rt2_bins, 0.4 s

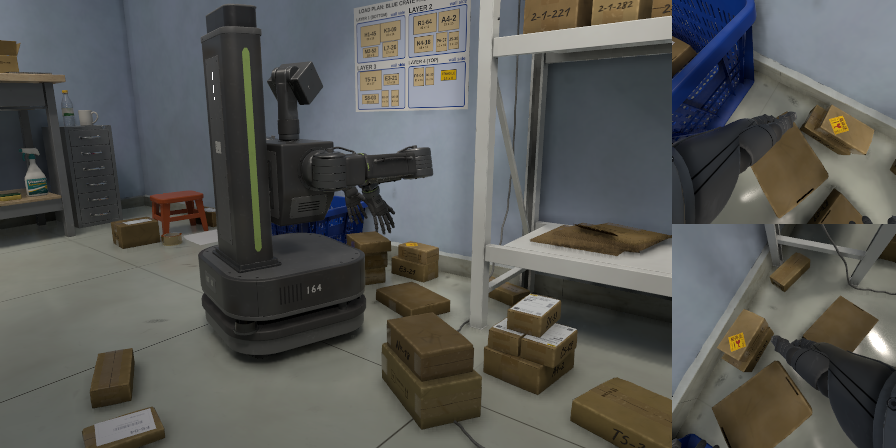R 473 151 277, 29 71 -64, 25 -70 -66, 31, tips 58 74 73, 28 113 88, 5 121 93, -18 114 89, -40 96 78. L 477 230 277, 20 -74 -65, -33 -67 66, 31, tips 57 -74 73, 28 -113 88, 5 -121 93, -18 -115 89, -39 -96 78. Base. Camera -590 -1371 673, 49 84 -22, 86 -51 -3

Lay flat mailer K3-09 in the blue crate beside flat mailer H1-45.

0 133 90 128 127 141 183 158 128 128 128 128 128 128 128 128 128 128 128 128 128 128 128 117 85 128 129 141 184 159 128 128 128 128 128 128 128 128 128 128 128 128 128 128 128 128 128 128
